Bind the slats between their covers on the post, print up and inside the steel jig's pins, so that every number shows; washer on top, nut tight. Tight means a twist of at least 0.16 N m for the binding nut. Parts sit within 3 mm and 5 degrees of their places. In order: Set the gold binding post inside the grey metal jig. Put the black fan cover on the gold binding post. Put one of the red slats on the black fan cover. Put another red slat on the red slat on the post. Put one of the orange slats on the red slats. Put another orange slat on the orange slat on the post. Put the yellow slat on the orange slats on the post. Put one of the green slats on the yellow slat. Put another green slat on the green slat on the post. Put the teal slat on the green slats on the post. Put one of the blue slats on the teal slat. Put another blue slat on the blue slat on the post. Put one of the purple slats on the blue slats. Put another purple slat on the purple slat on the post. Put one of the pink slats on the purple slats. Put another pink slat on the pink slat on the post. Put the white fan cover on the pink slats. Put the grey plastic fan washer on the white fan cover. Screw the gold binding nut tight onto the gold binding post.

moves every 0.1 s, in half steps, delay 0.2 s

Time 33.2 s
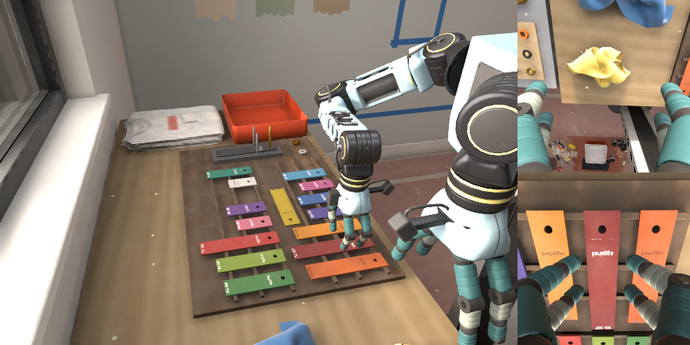C533 R547642412500600500522500402045t519469631i519530631m481530631r481469631e550595488 L554589327500600500475500597111t519566631i519434631m481434631r481566631e616555290

R499512501500502500500
R497524503
R497530503
R499528501
hold
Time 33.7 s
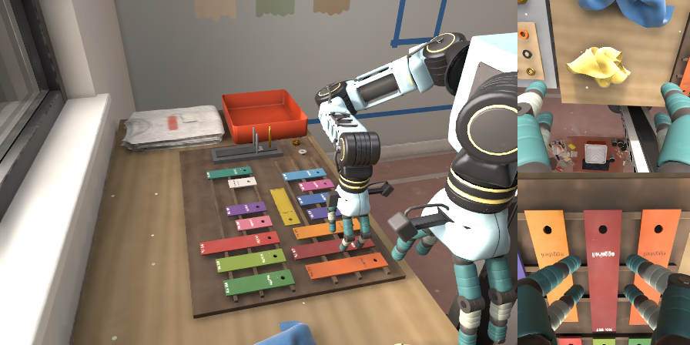C533 R547644412500600500521500402045t519469631i519530631m481530631r481469631e551596488 L554589327500600500475500597111t519566631i519434631m481434631r481566631e616555290

R501508501
hold
hold
hold
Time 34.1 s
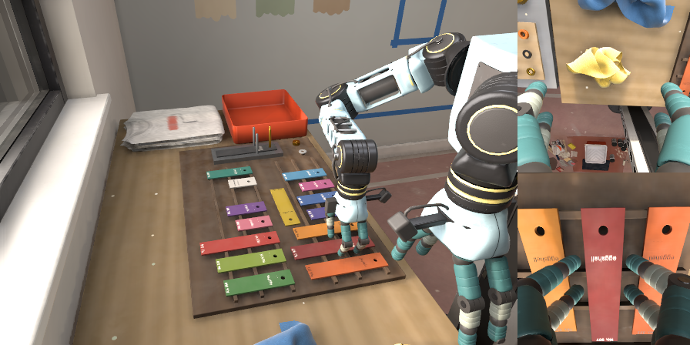C533 R546648412500600500521500402045t519469631i519530631m481530631r481469631e551597488 L554589328500600500475500597111t519566631i519434631m481434631r481566631e616555290

Rt500505500i500495500m500495500r500505500
hold
Rt500505500i500495500m500495500r500505500
Rt500505500i500495500m500495500r500506500
Rt500505500i500495500m500495500r500506500
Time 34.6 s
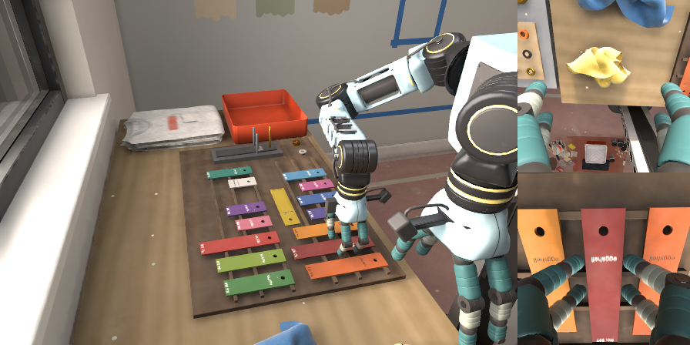C533 R546648412500600500521500402037t519473631i519527631m481527631r481473631e551597488 L554589328500600500475500597111t519566631i519434631m481434631r481566631e616555290

Rt500505500i500495500m500495500r500506500
Rt500502499i500497499m500497499r500503499
Rt500506498i500491497m500491497r500509497
R501488501t500508498i500489497m500489497r500512497
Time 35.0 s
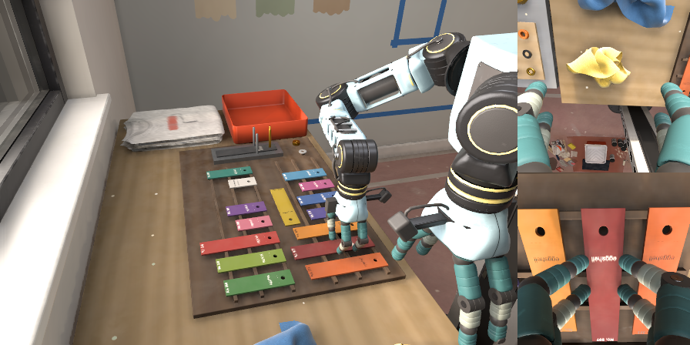C533 R546647412500600500521500402029t519478631i519523631m481523631r481478632e551597488 L554589328500600500475500597111t519566631i519434631m481434631r481566631e616555290

R501466501i500489497m500489497r500512497
R499430504t500506498i500490497m500490497r500511496
R495398514t500507498i500489497m500489497r500511496e478456504
R486384536e474430525
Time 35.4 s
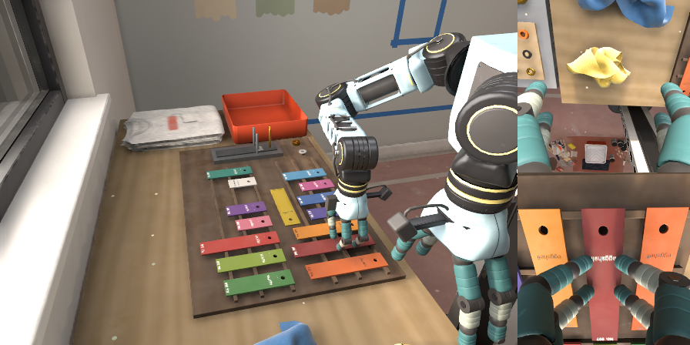C533 R546646412500600500521500402022t519481630i519519630m481519630r481481631e551596488 L554589327500600500475500597111t519566631i519434631m481434631r481566631e616555290

R472390564e484422553
R459410592t500506498m500489496
R450436614
R445462628
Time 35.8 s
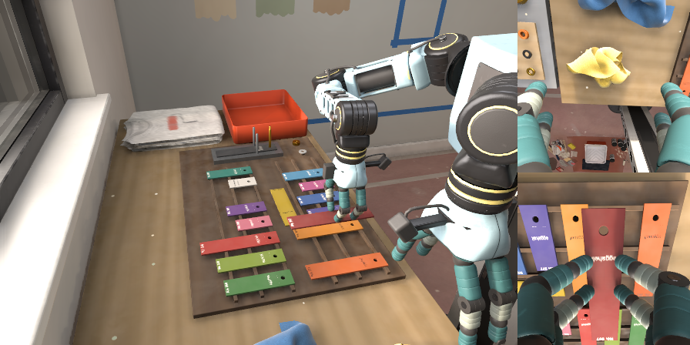C533 R543627418499600499521499402021t519482630i519519630m481519631r481482631e548587492 L554589327500600500475500597111t519566631i519434631m481434631r481566631e616555290

R441480633
R441492636
R439496634
R441498636
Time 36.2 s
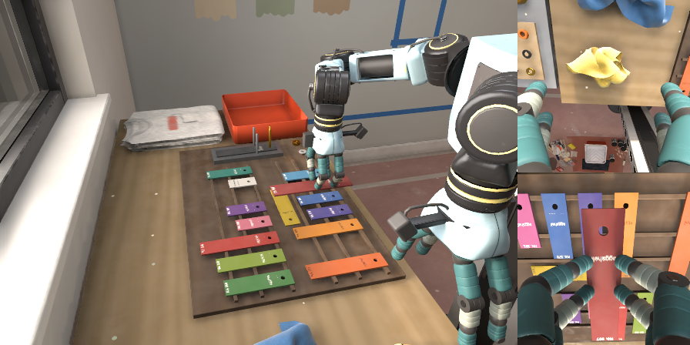C533 R534621438500600499521499402021t519481630i519519631m481519631r481482631e554579509 L554589328500600500475500597111t519566631i519434631m481434631r481566631e616556290

R439498637
R441498636
R441498636
R439498634
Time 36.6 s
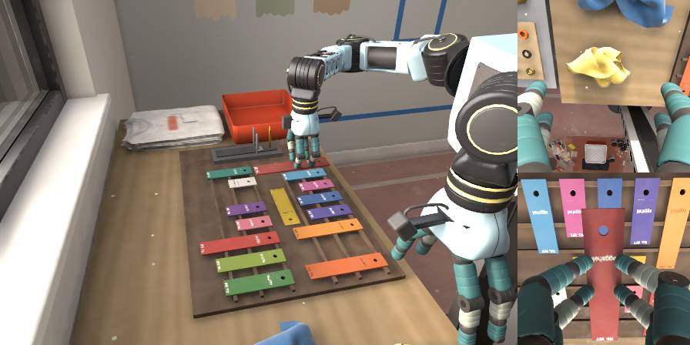C533 R524621460500600499521499402021t519481630i519519631m481519631r481482631e565573523 L554589328500600500475500597111t519566631i519434631m481434631r481566631e616556290

R439498634
R439500634
R441500633
R441500633
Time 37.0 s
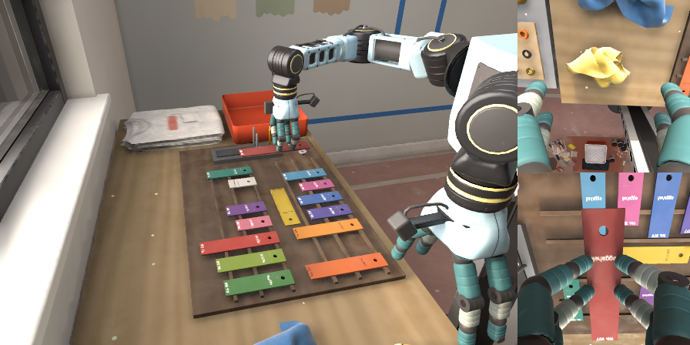C533 R514620482500600499521499402021t519481630i519519631m481519631r481482631e574569529 L554589328500600500475500597111t519566631i519434631m481434631r481566631e616556290

R441498633
R441500633
R442504631
R451514613
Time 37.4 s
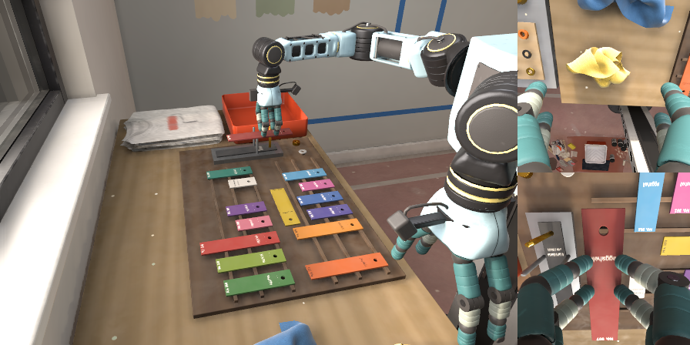C533 R504621504501600499521499402021t519481630i519519631m481519631r481482631e576567530 L554589328500600500475500597111t519566631i519434631m481434631r481566631e616556290

R464526581
R478528548
hold
R497508506
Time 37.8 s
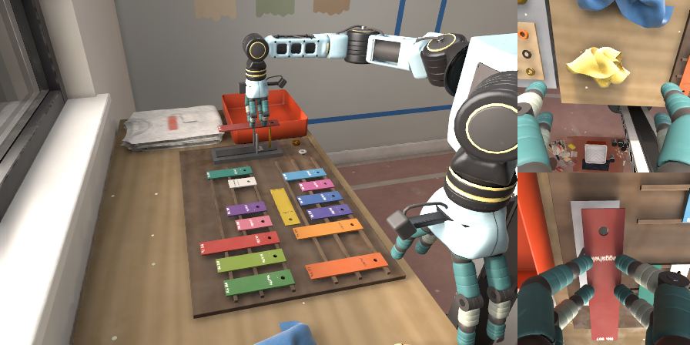C533 R496623522501600499521498402021t519481630i519519631m481519631r481482631e573569528 L554589328500600500475500597111t519566631i519434631m481434631r481566631e616556290

hold
hold
hold
hold
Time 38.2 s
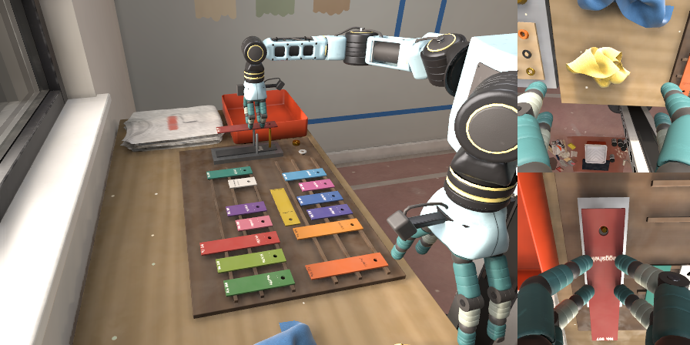C533 R495625523500600500521500402021t519481630i519519631m481519631r481482631e572570528 L554589328500600500475500597111t519566631i519434631m481434631r481566631e616556290

hold
R504498496
hold
R504498496
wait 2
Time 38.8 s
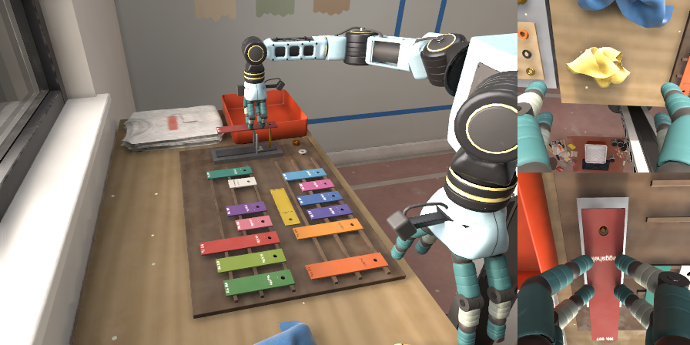C533 R495625523500600500521500402021t519481630i519519631m481519631r481482631e572570528 L554589328500600500475500597111t519566631i519434631m481434631r481566631e616556290

R501498499
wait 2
R501502499
R501508501
R503516500
R503524500
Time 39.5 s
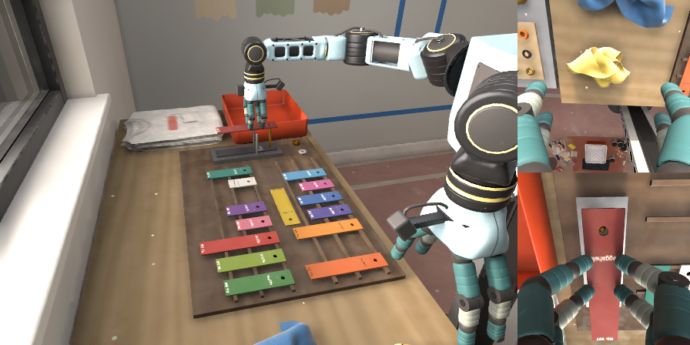C533 R495625523500600500521500402021t519481630i519519631m481519631r481482631e572570528 L554589328500600500475500597111t519566631i519434631m481434631r481566631e616556290

R503528500
R503536500
R501546499
R501556499
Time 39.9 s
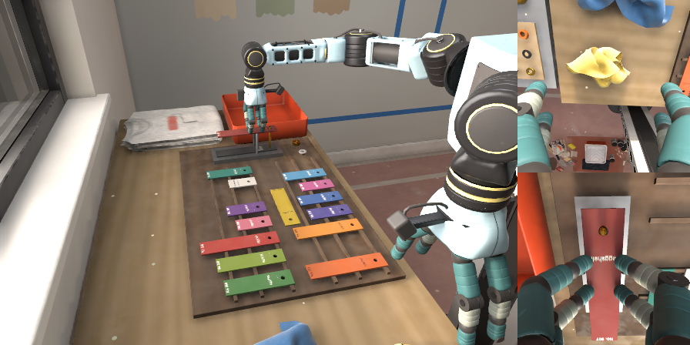C533 R495629523500600500521500402021t519481630i519519631m481519630r481481631e572571528 L554589328500600500475500597111t519566631i519434631m481434631r481566631e616556290

R501562499
R504560498
R504550498
R504534498
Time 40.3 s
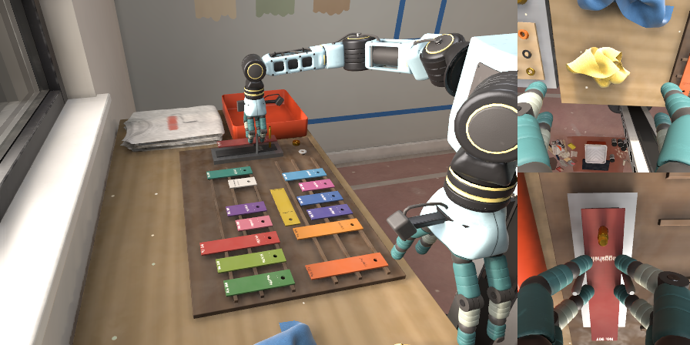C533 R495639523500600500521500402021t519481630i519519631m481519630r481481631e571573527 L554589328500600500475500597111t519566631i519434631m481434631r481566631e616556290

hold
hold
hold
hold
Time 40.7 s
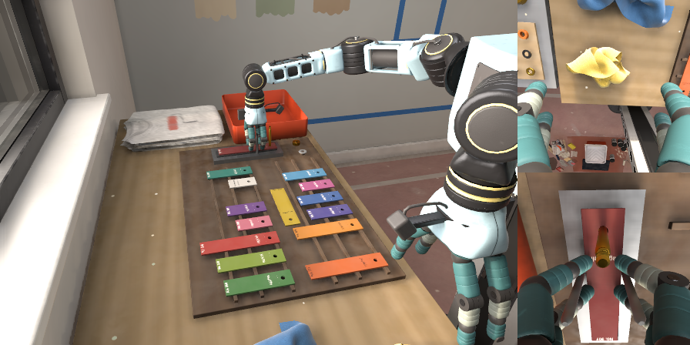C533 R495645523500600500521500402021t519481630i519519631m481519630r481481631e571575526 L554589328500600500475500597111t519566631i519434631m481434631r481566631e616556290

hold
Rt500502499i500495498m500495498r500506498
Rt500494500i500504500m500504500r500496500
Rt500489501i500511501m500511501r500489501
Rt500489501i500513501m500513501r500488501
Ri500509501m500509501
Rr500496500
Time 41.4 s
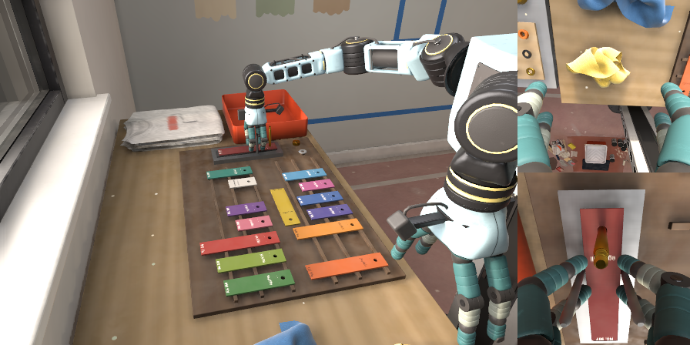C533 R495645523500600500521500402034t519474631i519524631m481524631r481476631e571575526 L554589328500600500475500597111t519566631i519434631m481434631r481566631e616556290

hold
R503496500
R501476499
R501450499e502480504
R501416499
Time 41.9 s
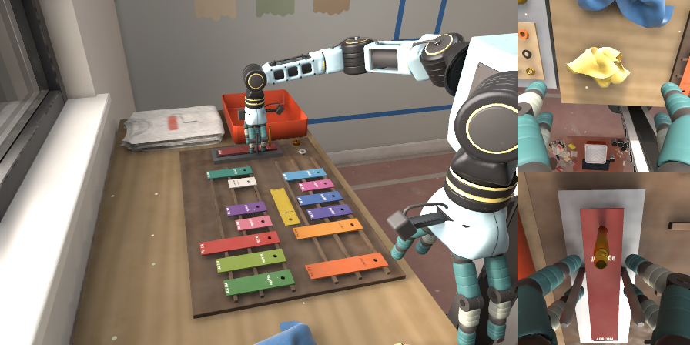C533 R495645523500600500521500402044t519470631i519530631m481530631r481470631e571575526 L554589328500600500475500597111t519566631i519434631m481434631r481566631e616556290

R503392494
R503390467
R501406433
R500440400
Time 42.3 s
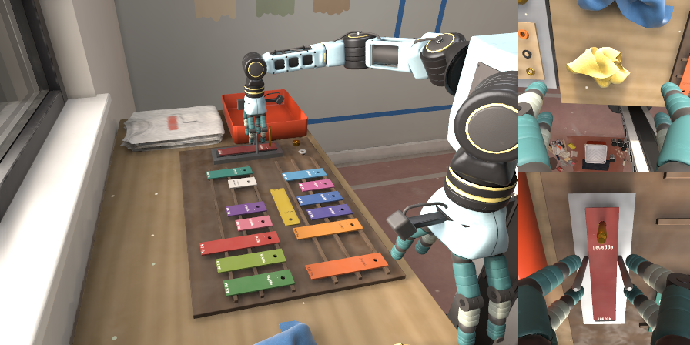C533 R495634523500600500521500402044t519470631i519530631m481530631r481470631e572571527 L554589328500600500475500597111t519566631i519434631m481434631r481566631e616555290

R499472377
R500496364
R501506360
R501510360
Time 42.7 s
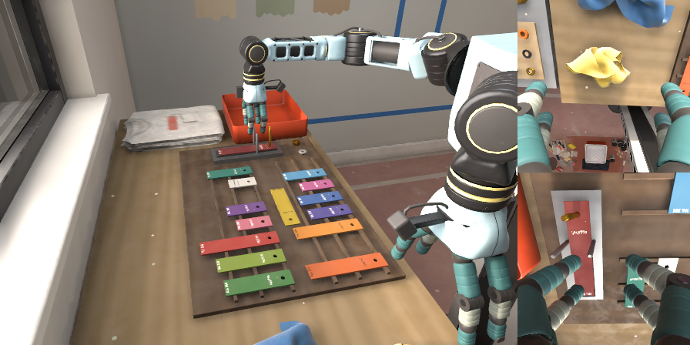C533 R495622510499600500521500402044t519470631i519530631m481530631r481470631e570570526 L554589328500600500475500597111t519566631i519434631m481434631r481566631e616555290

R501512360e453524454
R501512360e448522447
R501512360e446522440
R501512360e445520433
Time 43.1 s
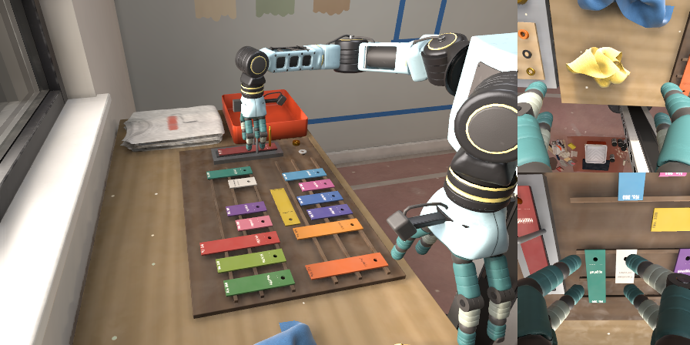C533 R494624487500600500521500402044t519470631i519530631m481530631r481470631e563574520 L554589328500600500475500597111t519566631i519434631m481434631r481566631e616555290

R501512360e446520426
R500512361e448524417
R500512361e451522412
R500512361
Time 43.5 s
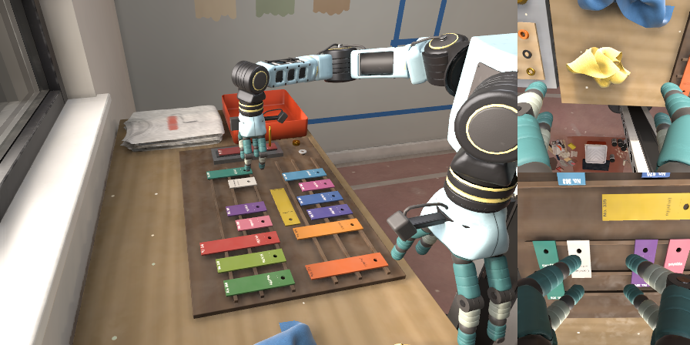C533 R494626464500600500521500402044t519470631i519530631m481530631r481470631e554578510 L554589328500600500475500597111t519566631i519434631m481434631r481566631e616556290

R500516361
R501524363
R501534368
R502552380
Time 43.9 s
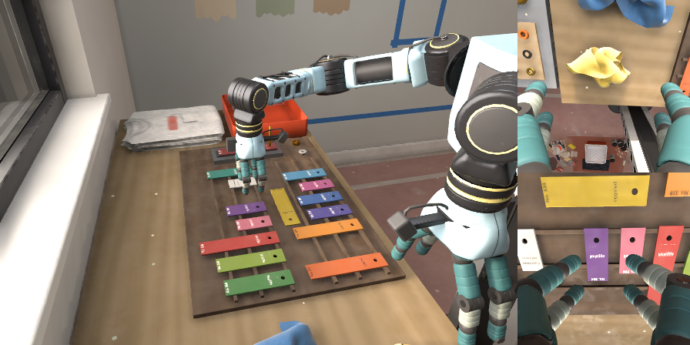C533 R493628441500600500521500402044t519470631i519530631m481530631r481470631e547581495 L554589328500600500475500597111t519566631i519434631m481434631r481566631e616556290

R503568397
R503570429
R501562460
R501542484
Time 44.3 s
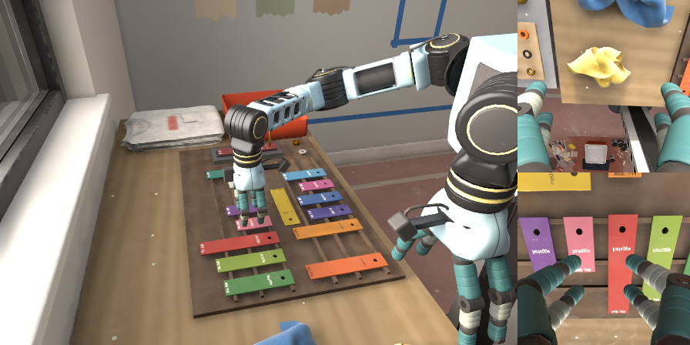C533 R493636420501600500521500402044t519470631i519530631m481530631r481470631e543584478 L554589327500600500475500597111t519566631i519434631m481434631r481566631e616556290

hold
hold
hold
hold
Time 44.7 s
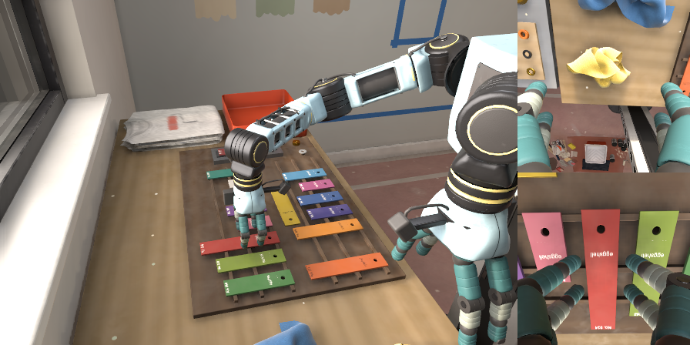C533 R493644415500600500521500402044t519470631i519530631m481530631r481470631e543587473 L554589328500600500475500597111t519566631i519434631m481434631r481566631e616556290

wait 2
R502498504
R503498506
hold
R502500504
hold
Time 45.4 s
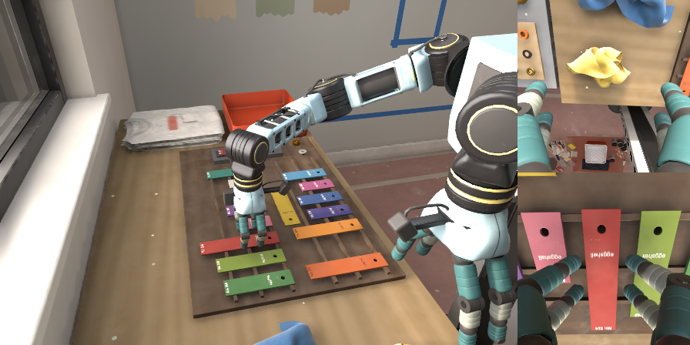C533 R493644415500600500521500402044t519470631i519530631m481530631r481470631e543587473 L554589327500600500475500597111t519566631i519434631m481434631r481566631e616556290

hold
hold
R501510501
R500520503
R500530503
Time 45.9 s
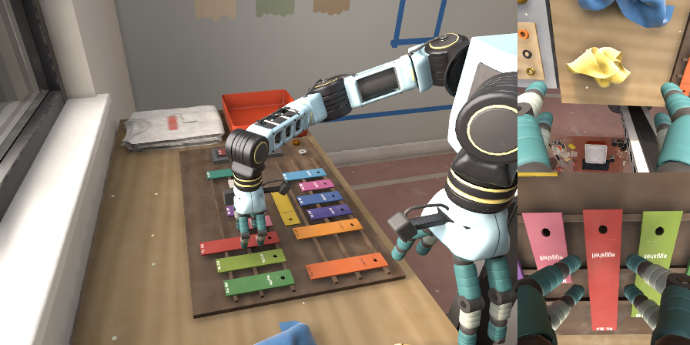C533 R493644416500600500521500402044t519470631i519530631m481530631r481470631e543587474 L554589328500600500475500597111t519566631i519434631m481434631r481566631e616556290

R500528503
R501520501
hold
hold
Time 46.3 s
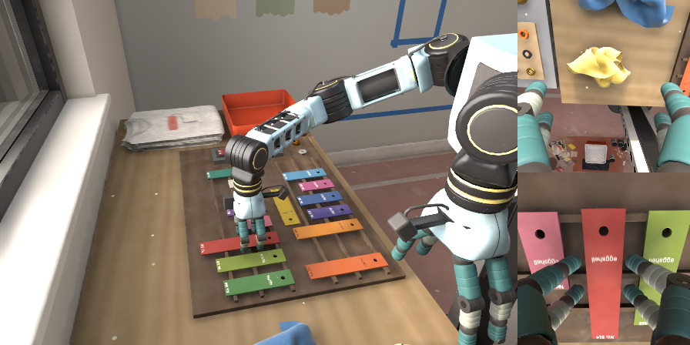C533 R493648416500600500521500402044t519470631i519530631m481530631r481470631e544589473 L554589328500600500475500597111t519566631i519434631m481434631r481566631e616556290

hold
hold
Rt500505500i500494500m500495500r500505500
hold
Rt500505500m500495500r500505500
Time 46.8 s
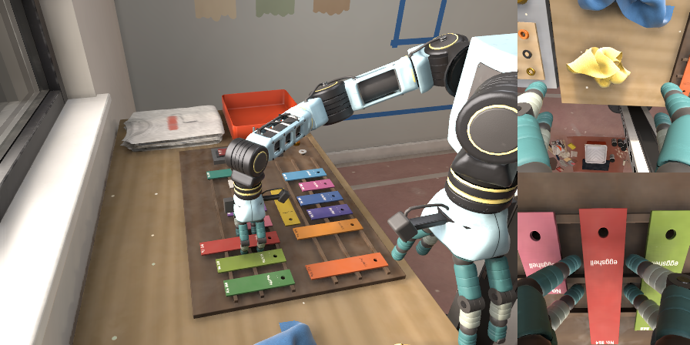C533 R493650416500600500521500402044t519470631i519530631m481530631r481470631e544589473 L554589328500600500475500597111t519566631i519434631m481434631r481566631e616556290

Rt500501500i500499500m500494500r500506500
Rt500503500i500494499m500495499r500505499
Rt500506498i500488497m500490497r500510497
Rt500510497i500484495m500486495r500514495
Rm500486496r500514496
R501486501i500486496
R501464501t500508498
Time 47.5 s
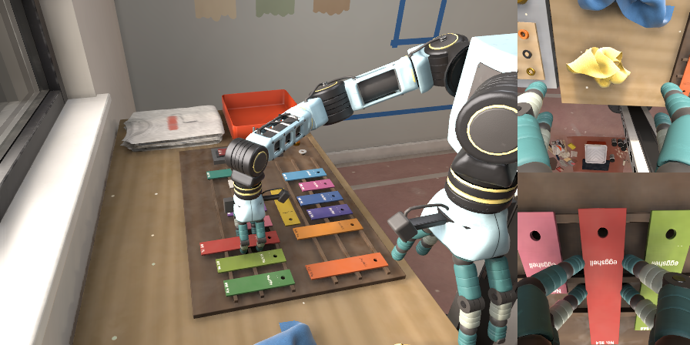C533 R493650416500600500521500402035t519474631i519525631m481526631r481474631e544589473 L554589328500600500475500597111t519566631i519434631m481434631r481566631e616556290

R502432507
R503400514e487458520
R503386538
R504388566
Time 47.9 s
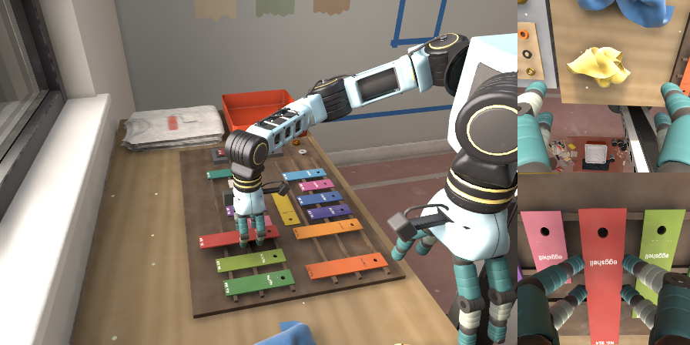C533 R492643416500600500521500402035t519474631i519525631m481526631r481474631e544588473 L554589327500600500475500597111t519566631i519434631m481434631r481566631e616556290

R504410599
R505436622
R505460637
R506478644
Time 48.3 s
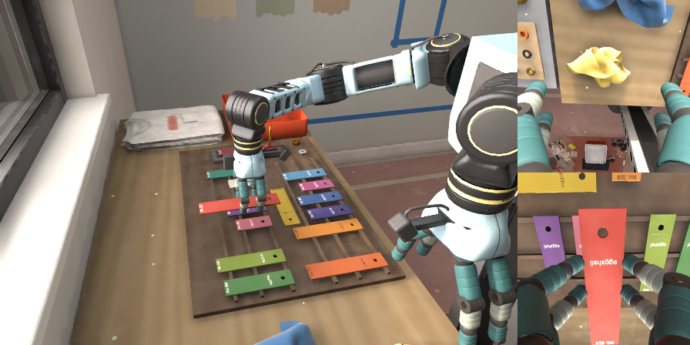C533 R493626426499600499521500402035t519474631i519525631m481526631r481474631e543581483 L554589327500600500475500597111t519566631i519434631m481434631r481566631e616555290

R505490646
R506496647
R505498648
R506500647
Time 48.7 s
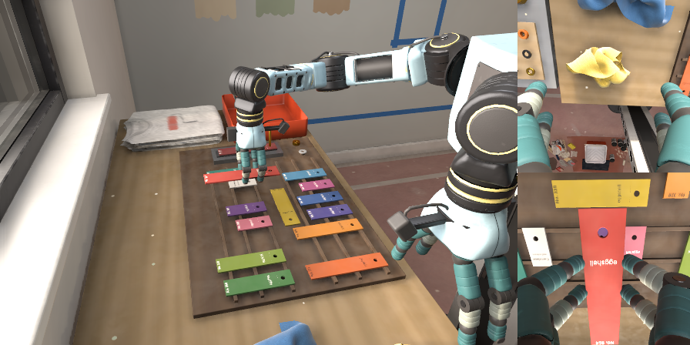C533 R493623449499600499521499402035t519474631i519525631m481526631r481474631e548579500 L554589328500600500475500597111t519566631i519434631m481434631r481566631e616555290

R506500647
R505498646
R505498646
R506498644
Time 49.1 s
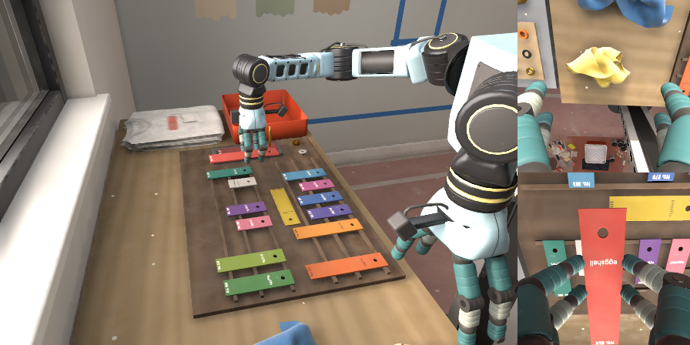C533 R494623473500600499521499402035t519474631i519525631m481526631r481474631e557577514 L554589328500600500475500597111t519566631i519434631m481434631r481566631e616555290

R506498644
R506498644
R505500643
R506504641
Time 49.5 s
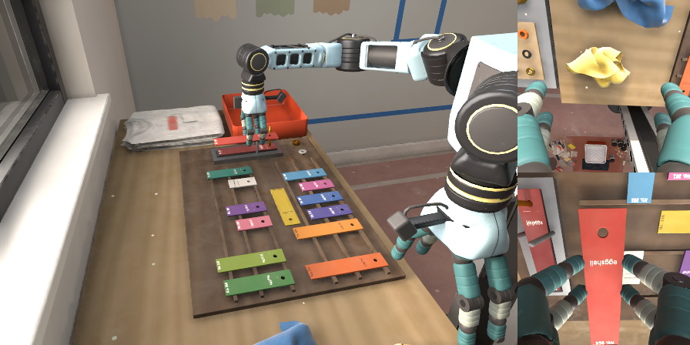C533 R495623497500600499521499402035t519474631i519525631m481526631r481474631e566573523 L554589328500600500475500597111t519566631i519434631m481434631r481566631e616555290

R505512622
R505524589
R504526552
hold
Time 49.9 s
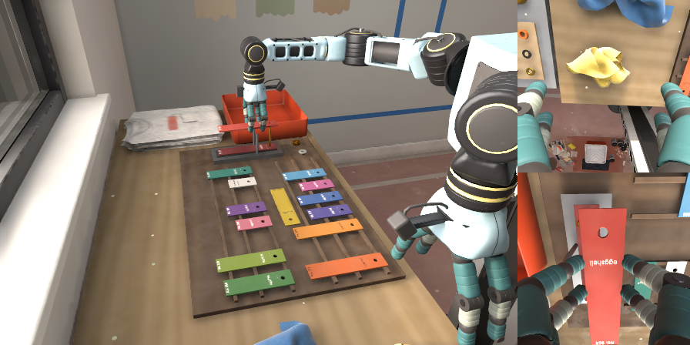C533 R495624519500600499521499402035t519474631i519525631m481526631r481474631e571570527 L554589328500600500475500597111t519566631i519434631m481434631r481566631e616555290

hold
hold
hold
hold
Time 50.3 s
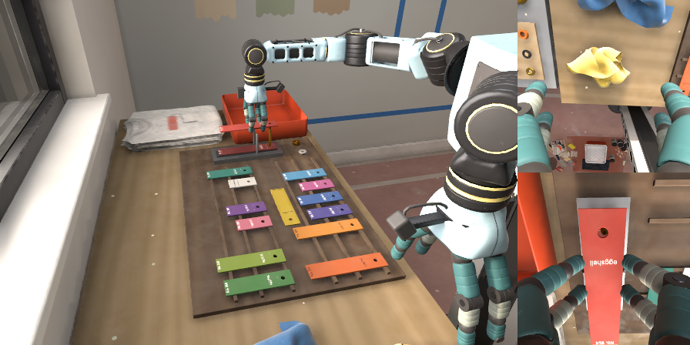C533 R495627523500600500521500402035t519474631i519525631m481526631r481474631e572571528 L554589328500600500475500597111t519566631i519434631m481434631r481566631e616555290

hold
R503498497
R503498494
hold
R503498497
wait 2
